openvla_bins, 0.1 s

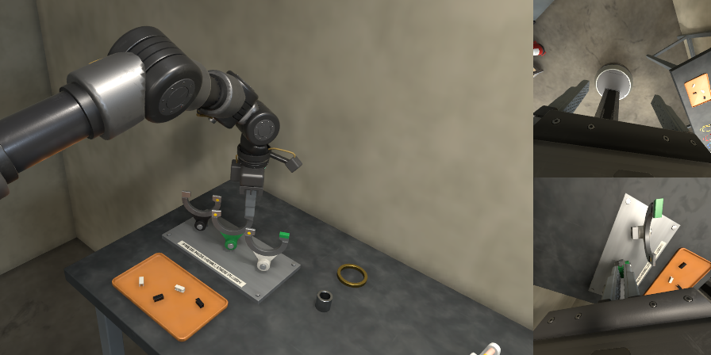R -37 68 998, -8 84 53, -2 53 -85, 8. L -697 -141 736, -8 85 52, 99 2 13, 110. Camera 715, 8 -85 -53

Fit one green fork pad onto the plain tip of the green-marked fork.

128 129 129 128 128 128 1 128 128 128 128 128 128 255
